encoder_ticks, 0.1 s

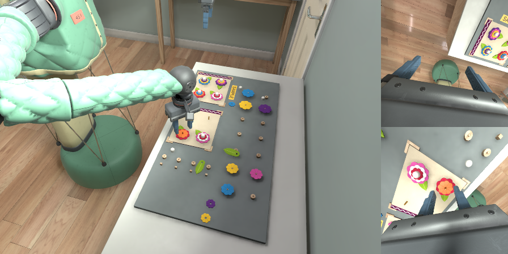R joints 109 64 -120 116 -89 74 98, 678 -371 54, 0 0 -100, -75 -66 0, 44. L joints 94 49 -84 118 -84 96 -111, 668 176 209, 0 0 -100, 0 -100 0, 110. Torso joints 581. Camera 838 -1006 739, -14 68 -72, 98 21 0
3285,2775,682,3367,1041,2893,3164,44,3116,2609,1092,3394,1093,3145,791,110,581

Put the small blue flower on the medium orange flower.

3283,2742,689,3352,1049,2894,3151,34,3116,2609,1092,3393,1093,3145,790,110,581
